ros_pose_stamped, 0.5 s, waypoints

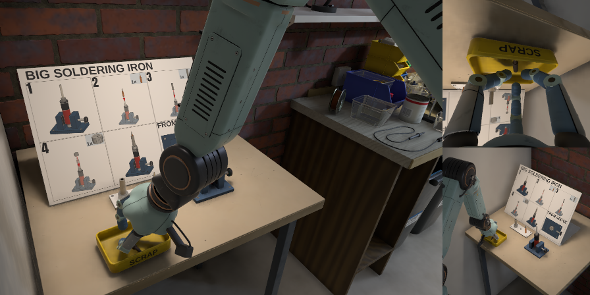R 434 278 35, 45 31 -84, -1 94 35, 20, tips 0 -18 146, 16 9 147, -16 9 147. Base. Camera -31 351 491, 76 -42 -49, -43 -90 9
pose: {position: {x: 0.4336, y: 0.2785, z: 0.0355}, orientation: {x: 0.036, y: 0.958, z: 0.172, w: 0.228}}
gripper: {position: 0.0200}
thumb: {thumb_x: 0.0000, thumb_y: -0.0179, thumb_z: 0.1463}
index: {index_x: 0.0156, index_y: 0.0091, index_z: 0.1468}
middle: {middle_x: -0.0158, middle_y: 0.0088, middle_z: 0.1468}
base: {forward: 0.0000, left: 0.0000, turn_left: 0.000}

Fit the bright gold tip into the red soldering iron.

pose: {position: {x: 0.4343, y: 0.2669, z: 0.0974}, orientation: {x: 0.036, y: 0.958, z: 0.172, w: 0.228}}
gripper: {position: 0.0206}
thumb: {thumb_x: 0.0000, thumb_y: -0.0177, thumb_z: 0.1462}
index: {index_x: 0.0158, index_y: 0.0091, index_z: 0.1467}
middle: {middle_x: -0.0164, middle_y: 0.0093, middle_z: 0.1471}
base: {forward: 0.0003, left: 0.0001, turn_left: 0.000}
